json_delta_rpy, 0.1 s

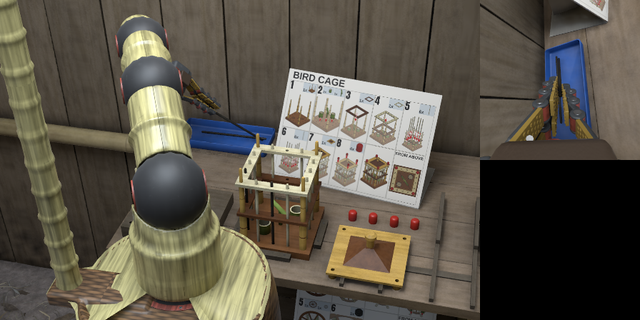R 863 172 150, 36 -55 -75, -88 7 -47, 6. Base. Camera -890 -359 1261, 79 20 -58, 22 -97 -4

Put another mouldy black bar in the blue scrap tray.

{"arm": {"position": {"x": 5.5, "y": 8.8, "z": -10.1}, "rotation": {"roll": 2.7, "pitch": -0.3, "yaw": 1.2}, "grip": 0.00}}
